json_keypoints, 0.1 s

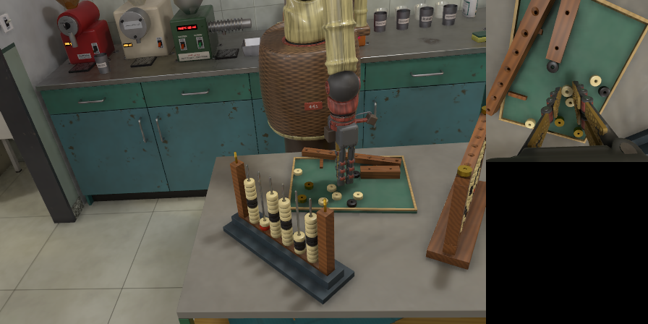R 529 57 47, 0 0 -100, 96 27 0, 24. Base. Camera 1549 -78 781, -83 -12 -54, -6 99 -12
{"arm": {"points": [529.6, 57.4, 166.9, 507.7, 51.2, 47.0, 550.5, 63.2, 46.8]}, "base": [0.0, 0.0, 0.000]}

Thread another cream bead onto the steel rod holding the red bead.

{"arm": {"points": [544.5, 39.6, 207.5, 524.5, 36.0, 87.6, 562.7, 42.7, 87.3]}, "base": [0.2, 0.0, 0.000]}
